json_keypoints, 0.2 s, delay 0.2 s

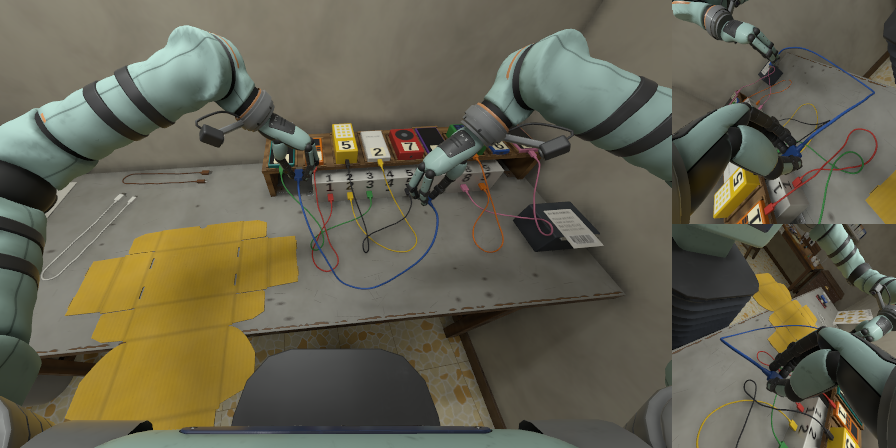R 398 -163 242, 0 0 -100, -27 96 0, 8, tips 12 28 104, 21 47 106, 5 49 105. L 458 72 240, 0 0 -100, -4 100 0, 11, tips 12 -26 105, 19 -50 105, 5 -50 105. Base. Head 0 48. Camera 122 1 535, 59 0 -81, 0 -100 0
{"right": {"points": [397.5, -162.9, 361.6, 401.7, -176.2, 241.6, 394.2, -149.5, 241.5], "thumb": [12.2, 27.9, 104.4], "index": [20.8, 47.4, 106.0], "middle": [5.0, 49.2, 104.7]}, "left": {"points": [457.4, 71.8, 360.4, 457.1, 87.6, 240.4, 458.5, 56.1, 240.3], "thumb": [11.9, -25.7, 104.5], "index": [18.8, -49.9, 105.2], "middle": [4.9, -49.6, 105.5]}, "base": [0.0, 0.0, 0.000], "head": [-0.001, 0.839]}

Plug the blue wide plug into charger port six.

{"right": {"points": [398.5, -165.9, 360.8, 401.5, -175.3, 240.8, 396.1, -156.0, 240.8], "thumb": [14.4, 44.8, 98.4], "index": [17.8, 35.4, 101.0], "middle": [5.0, 43.2, 102.7]}, "left": {"points": [458.5, 68.9, 360.2, 458.2, 79.1, 240.2, 459.1, 58.9, 240.2], "thumb": [13.2, -48.1, 96.4], "index": [18.4, -39.5, 101.2], "middle": [4.5, -39.1, 100.6]}, "base": [77.9, -76.5, 0.002]}
